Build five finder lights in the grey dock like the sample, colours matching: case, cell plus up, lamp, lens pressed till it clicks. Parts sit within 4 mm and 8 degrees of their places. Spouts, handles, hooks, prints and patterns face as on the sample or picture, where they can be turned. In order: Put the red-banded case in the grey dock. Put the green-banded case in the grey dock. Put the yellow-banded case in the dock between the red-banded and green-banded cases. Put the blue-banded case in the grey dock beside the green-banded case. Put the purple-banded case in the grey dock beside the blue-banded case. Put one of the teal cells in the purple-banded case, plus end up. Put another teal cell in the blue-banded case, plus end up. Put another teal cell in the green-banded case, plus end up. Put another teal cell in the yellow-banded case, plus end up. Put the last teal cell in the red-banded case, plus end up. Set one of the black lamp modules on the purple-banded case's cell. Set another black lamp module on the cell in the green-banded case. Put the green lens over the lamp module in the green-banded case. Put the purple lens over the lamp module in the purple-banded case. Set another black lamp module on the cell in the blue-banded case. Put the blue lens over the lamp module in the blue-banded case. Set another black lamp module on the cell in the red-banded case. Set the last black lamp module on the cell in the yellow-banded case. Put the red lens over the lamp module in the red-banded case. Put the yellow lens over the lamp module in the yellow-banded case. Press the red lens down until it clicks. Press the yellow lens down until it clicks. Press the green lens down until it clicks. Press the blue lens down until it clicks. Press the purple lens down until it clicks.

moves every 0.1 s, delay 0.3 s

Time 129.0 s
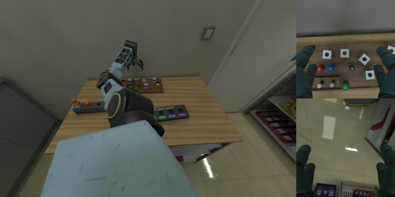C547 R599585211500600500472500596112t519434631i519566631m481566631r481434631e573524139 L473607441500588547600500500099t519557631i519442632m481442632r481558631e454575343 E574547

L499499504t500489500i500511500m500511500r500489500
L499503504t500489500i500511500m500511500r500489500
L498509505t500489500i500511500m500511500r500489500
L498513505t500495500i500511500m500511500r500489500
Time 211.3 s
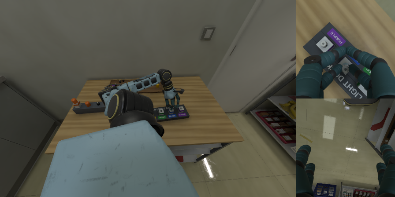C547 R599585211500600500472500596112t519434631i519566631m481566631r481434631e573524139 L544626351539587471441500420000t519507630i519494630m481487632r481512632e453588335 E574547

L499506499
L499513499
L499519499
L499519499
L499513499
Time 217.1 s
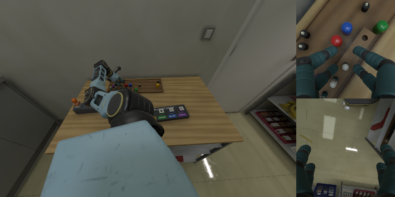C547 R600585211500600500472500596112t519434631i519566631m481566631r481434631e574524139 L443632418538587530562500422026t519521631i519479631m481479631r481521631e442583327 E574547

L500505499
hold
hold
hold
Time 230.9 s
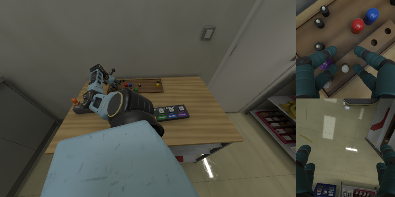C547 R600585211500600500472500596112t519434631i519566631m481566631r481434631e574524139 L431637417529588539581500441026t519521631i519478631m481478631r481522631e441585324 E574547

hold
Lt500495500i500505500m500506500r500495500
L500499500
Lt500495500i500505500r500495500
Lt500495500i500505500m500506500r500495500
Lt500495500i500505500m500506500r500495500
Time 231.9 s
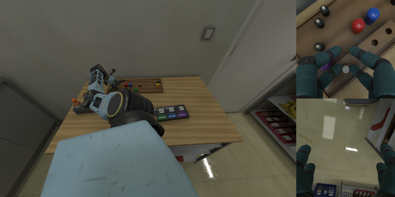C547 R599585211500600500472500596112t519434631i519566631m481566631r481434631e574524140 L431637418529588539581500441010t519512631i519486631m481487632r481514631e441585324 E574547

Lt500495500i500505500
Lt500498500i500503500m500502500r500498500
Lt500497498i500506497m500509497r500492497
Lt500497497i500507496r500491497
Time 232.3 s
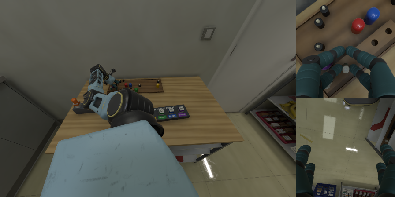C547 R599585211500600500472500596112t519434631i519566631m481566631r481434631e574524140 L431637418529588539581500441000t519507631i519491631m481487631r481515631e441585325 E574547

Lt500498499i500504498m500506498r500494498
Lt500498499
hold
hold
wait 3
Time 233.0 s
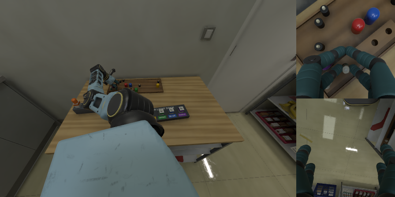C547 R600585211500600500472500596112t519434631i519566631m481566631r481434631e574524139 L431637418529588539581500441000t519506631i519493631m481488631r481514631e441585324 E574547

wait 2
L500493499
L500488499
L500482499
L500479498
L505472493500503500500
L513466487501507500500e493502489
L525467476500513500500e494508482
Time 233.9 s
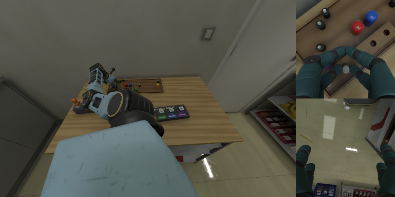C547 R600585211500600500472500596112t519434631i519566631m481566631r481434631e574524139 L431634418529588539581500441000t519506631i519493631m481488631r481514631e440584324 E574547

L536472467500519500500e494512477
L544480460500522500500
L548485456500524499500t500498499i500503498
L550489455499524499500
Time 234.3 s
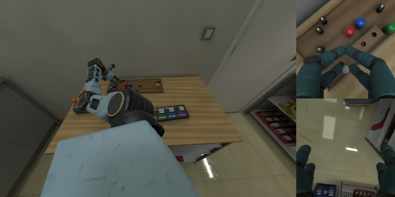C547 R600585211500600500472500596112t519434631i519566631m481566631r481434631e574524139 L435625414531587537577500436000t519506631i519493631m481488631r481514631e438585320 E574547

L550492454499525499500
L550494454499525499500t500499499
L550495454499525499500
L550496454499524499500i500503499
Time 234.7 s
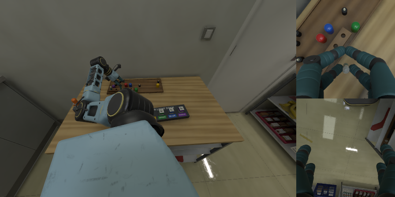C547 R599585211500600500472500596112t519434631i519566631m481566631r481434631e574524140 L450619401539588529558501419000t519506630i519493630m481488631r481514631e436589311 E574547

L550497454499524499500
L550499454499525499500t500498500i500503499e500505486
L550500454499525499500e497500488
L549501453499525499500e497499490
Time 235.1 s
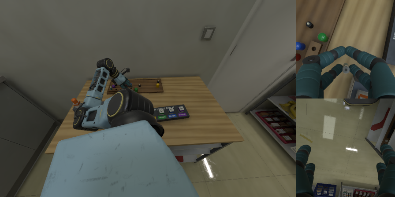C547 R599585211500600500472500596112t519434631i519566631m481566631r481434631e574524140 L467617386544588517534501406000t519506630i519493630m481488631r481514631e436593305 E574547

L549502453499524499500
L548503454499524499500t500498499
L548504454499524499500
L547507456499524499500
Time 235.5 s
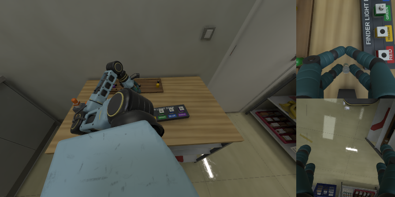C547 R599585211500600500472500596112t519434631i519566631m481566631r481434631e574524140 L483617371547588504508501400000t519506631i519493630m481488631r481514631e436594300 E574547

L544510458499523499500
L535514467499518499500
L523515477499513499500
L512512487
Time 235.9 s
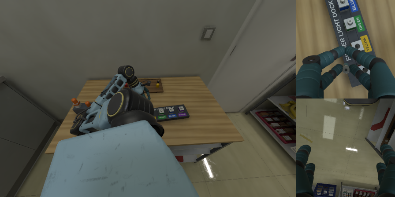C547 R599585211500600500472500596112t519434631i519566631m481566631r481434631e574524140 L499618356547588491481500402000t519506630i519493630m481488631r481514631e437595299 E574547

L505506494500503499500
L501502498
hold
hold
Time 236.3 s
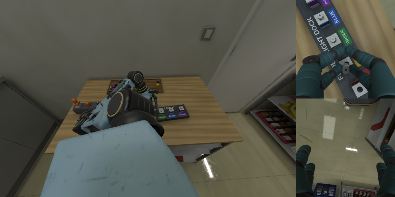C547 R599585211500600500472500596112t519434631i519566631m481566631r481434631e573524140 L509623347545588483465500407000t519506630i519493630m481488631r481514631e438597300 E574547

hold
hold
L499500500
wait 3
L497501499
L496503499
hold
hold
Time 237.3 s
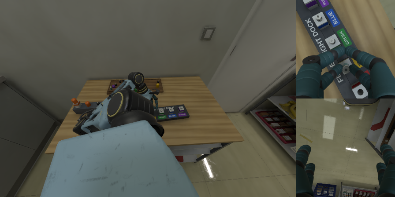C547 R599585211500600500472500596112t519434631i519566631m481566631r481434631e573524140 L509624347545587483464500407000t519506630i519493630m481488631r481514631e438597299 E574547

L499502499
L499504499
L499505499
L499505499
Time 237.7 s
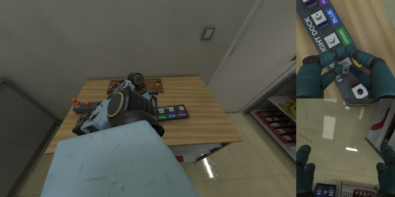C547 R599585211500600500472500596112t519434631i519566631m481566631r481434631e573524140 L508625347545587483464500407000t519506630i519493630m481488631r481514631e438597299 E574547

hold
hold
hold
hold
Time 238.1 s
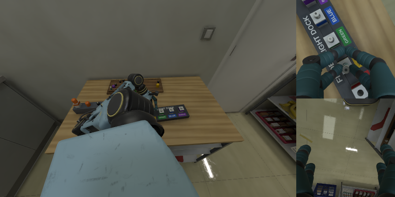C547 R599585211500600500472500596112t519434631i519566631m481566631r481434631e573524140 L508626347545587482464500407000t519506630i519493630m481488631r481514631e438597298 E574547

L499506500
L499513500
L499519500
L500519499
L499514499
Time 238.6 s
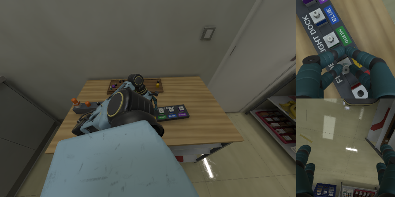C547 R599585211500600500472500596112t519434631i519566631m481566631r481434631e573524140 L508627347545587483464500407000t519506630i519493630m481488631r481514631e438597298 E574547

L499507499
hold
hold
hold
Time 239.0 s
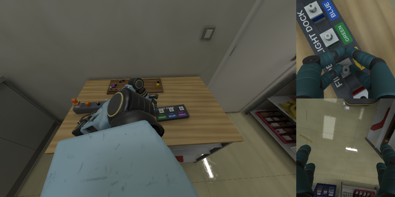C547 R599585211500600500472500596112t519434631i519566631m481566631r481434631e573524140 L509633347545587482464500407000t519506630i519493630m481488631r481514631e438598296 E574547

Lr500495498
Lt500502500i500499500m500502499r500498499
Lt500510501i500492501m500495500r500503500
Lt500514501i500487501m500491500r500507500
Lt500512500i500488500m500490500r500508500
Lt500507500i500492500m500491500r500508500
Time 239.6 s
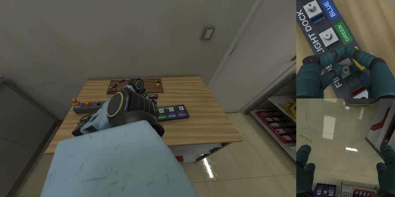C547 R599585211500600500472500596112t519434631i519566631m481566631r481434631e573524140 L508633347545588483464500407000t519506631i519492630m481488631r481514631e438598296 E574547

Lm500492501
Lr500501500
Lm500499500
Lm500502500
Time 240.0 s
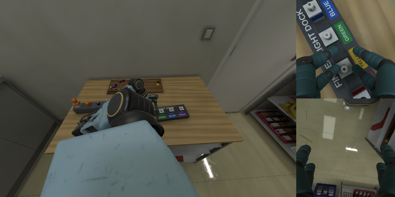C547 R599585211500600500472500596112t519434631i519566631m481566631r481434631e574524140 L508633347545588483464500407023t519520631i519480631m481481630r481521631e438598296 E574547

hold
hold
L498489501500498500500
L494477504500495500500
L483465513500490500500
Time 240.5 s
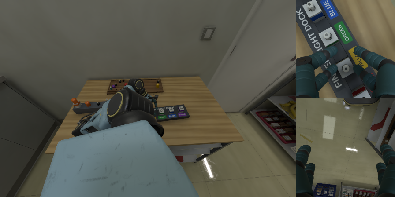C547 R599585211500600500472500596112t519434631i519566631m481566631r481434631e573524140 L508634347545588483464500407025t519521631i519479631m481478631r481522631e438598296 E574547

L472460522500485500500
L460463531500481500500
L453468537500479500500
L449476540500478500500
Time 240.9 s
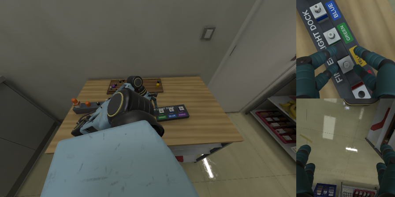C547 R599585211500600500472500596112t519434631i519566631m481566631r481434631e573524140 L507628348546588485469500405025t519521631i519479631m481479631r481522631e438597296 E574547

L446481542500478500500
L445486543500478500500
L444489544501478500500
L444492544501478500500
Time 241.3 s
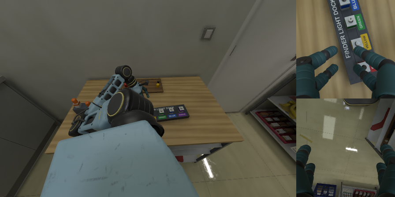C547 R599585211500600500472500596112t519434631i519566631m481566631r481434631e574524140 L493617360548588495490500400025t519521631i519479631m481479631r481522631e436594297 E574547

L443495544501478501500
L443498544501478501500
L443501544501478501500
L443503543501478501500
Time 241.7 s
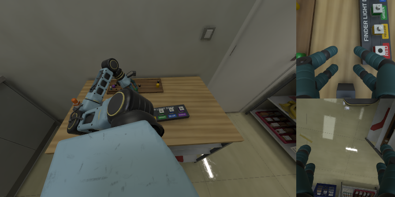C547 R599585211500600500472500596112t519434631i519566631m481566631r481434631e574524140 L475613375548587507515500401025t519521631i519479631m481479631r481522631e434591300 E574547

L443505543501478501500
L443508543501478501500e506492527
L444512543501478501500e508492530
L445517542501478501500
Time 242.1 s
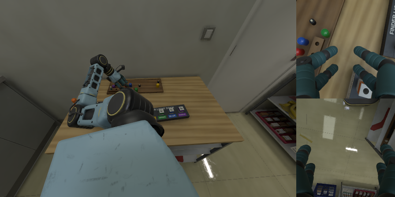C547 R599585211500600500472500596112t519434631i519566631m481566631r481434631e574524140 L456613389545587518539499408025t519521631i519479631m481479631r481522631e433588306 E574547

L447522540501478501500e511489533
L450528537500478501500e515488534
L456534532500479501500e517488534
L468536523500483502500
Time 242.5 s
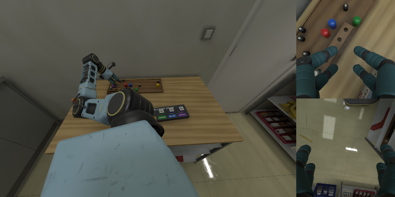C547 R599585211500600500472500596112t519434631i519566631m481566631r481434631e574524140 L438616404540587529560499420025t519521631i519479631m481479631r481522631e435584316 E574547

L480533514501487502500
L490522506501492502500
hold
L498504500
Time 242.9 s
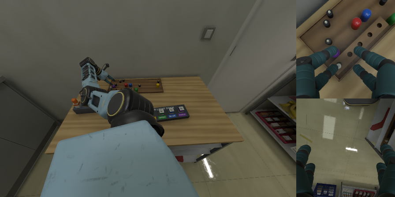C547 R600585211500600500472500596112t519434631i519566631m481566631r481434631e574524139 L423626415533587536576498435025t519521631i519479631m481479631r481522631e440580327 E574547

hold
hold
hold
L500504498
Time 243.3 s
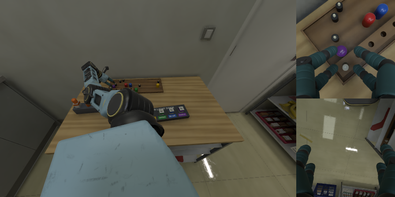C547 R600585211500600500472500596112t519434631i519566631m481566631r481434631e574524139 L420632417529587539581500441025t519521631i519479631m481479631r481522631e442580329 E574547

L500509498
L500513498
L500513499
L500509499
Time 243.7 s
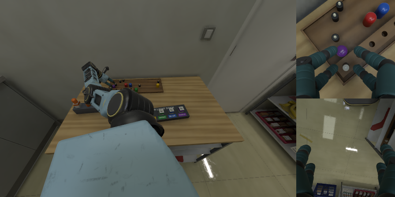C547 R600585211500600500472500596112t519434631i519566631m481566631r481434631e574524139 L420633417529587539581500441025t519521631i519479631m481479631r481522631e442580329 E574547

hold
hold
hold
hold
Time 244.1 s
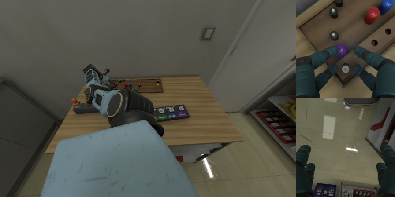C547 R600585211500600500472500596112t519434631i519566631m481566631r481434631e574524139 L420637417529587539581500441025t519521631i519479631m481479631r481522631e443581330 E574547

hold
Lt500495500i500505500m500505500r500496500
hold
Lt500494500i500505500m500505500r500496500
Lt500494500i500505500m500505500r500496500
Lt500495500i500505500m500505500r500496500
Lt500494500i500505500m500505500r500496500
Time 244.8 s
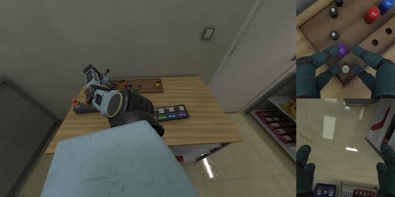C547 R600585211500600500472500596112t519434631i519566631m481566631r481434631e574524139 L420637417529587539581500441019t519518631i519482631m481482631r481519631e443581330 E574547

Lt500494500i500505500m500505500r500496500
Lt500494500i500505500m500503500r500496500
Lt500495500i500505500m500500499r500501500
Li500505500m500500499r500501500
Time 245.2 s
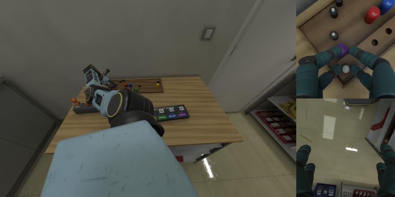C547 R600585211500600500472500596112t519434631i519566631m481566631r481434631e574524139 L420637417529587539581500441007t519511631i519487631m481487631r481515631e443581330 E574547

Lt500498499i500503499m500505499r500496499
Lt500493496i500510495m500513496r500488496
Lt500497498i500504497m500507498r500493498
Li500504498
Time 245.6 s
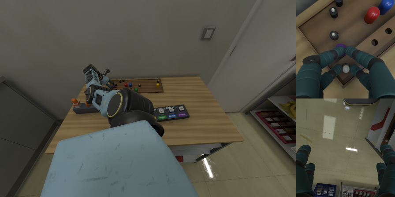C547 R600585211500600500472500596112t519434631i519566631m481566631r481434631e574524139 L420637417529587539581500441000t519506632i519492632m481487631r481515631e443581330 E574547

hold
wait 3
Li500504498
Lt500498499
hold
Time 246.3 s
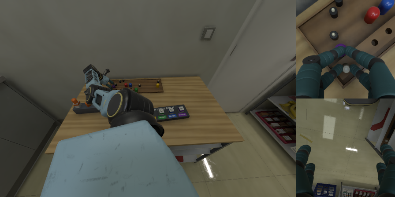C547 R600585211500600500472500596112t519434631i519566631m481566631r481434631e574524139 L420637417529587539581500441000t519505631i519492631m481489631r481514631e443581330 E574547

hold
L500494499
L500488499
L500482498
L500478498i500503499
L502468497500503500500
L505458494500507500500t500498499
L512450487500512500500i500503498
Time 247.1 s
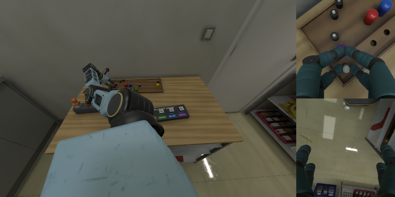C547 R600585211500600500472500596112t519434631i519566631m481566631r481434631e574524139 L420634417529587539581500441000t519505631i519492631m481489631r481514631e442581329 E574547

L520449478500517500500
L530453469500520500500
L536459463500521500500
L541467458499522499500
